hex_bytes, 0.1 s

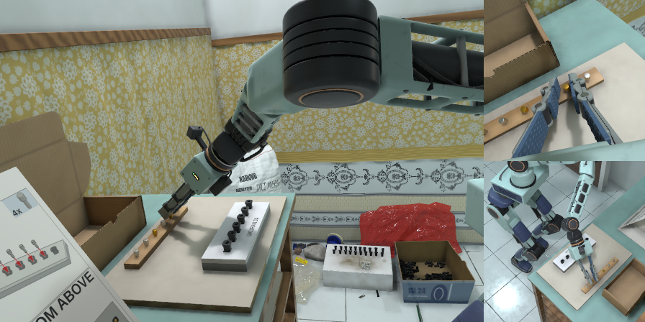R -193 344 822, -67 65 36, 48 1 88, 19. Base. Camera 396, -3 29 95, 99 11 0

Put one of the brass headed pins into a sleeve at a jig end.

7FC802802800800800FFF800800800
